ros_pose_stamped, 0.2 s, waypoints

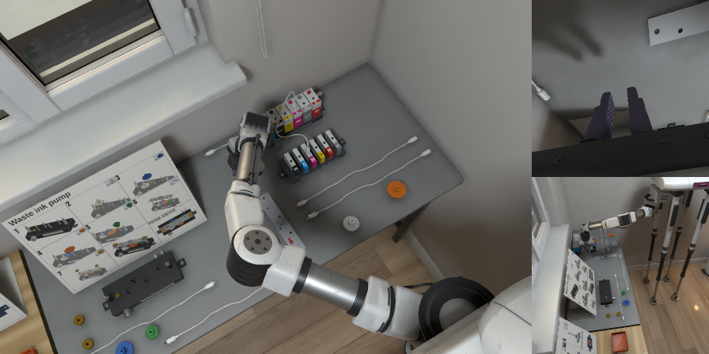R 809 157 85, 0 34 -94, -100 -2 0, 19. Base. Camera 309 246 1245, 37 -12 -92, -49 -87 -8
pose: {position: {x: 0.8094, y: 0.1569, z: 0.0851}, orientation: {x: -0.705, y: 0.688, z: 0.122, w: 0.122}}
gripper: {position: 0.0190}
base: {forward: 0.0000, left: 0.0000, turn_left: 0.000}

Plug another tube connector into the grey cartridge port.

pose: {position: {x: 0.8472, y: 0.1531, z: 0.0770}, orientation: {x: -0.663, y: 0.705, z: 0.167, w: 0.186}}
gripper: {position: 0.0350}
base: {forward: -0.0001, left: 0.0001, turn_left: 0.000}
